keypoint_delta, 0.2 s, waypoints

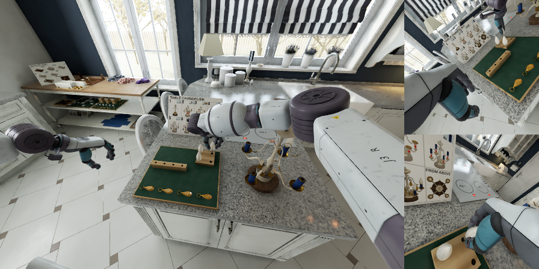R 64 598 611, 0 100 0, 87 0 49, 24, tips 21 35 153, 30 80 154, 6 80 154. L -462 498 409, -1 100 0, -47 0 -89, 40, tips 22 -28 153, 30 -89 155, 6 -88 155. Base. Head 13 40. Camera 697, 0 64 77, 100 0 0

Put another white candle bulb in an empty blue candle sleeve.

R504493493513500507487500493t502518495i500488496m500495498 L500500500498500497502500504t500500500i500500500m500500500 B500500500 E499500
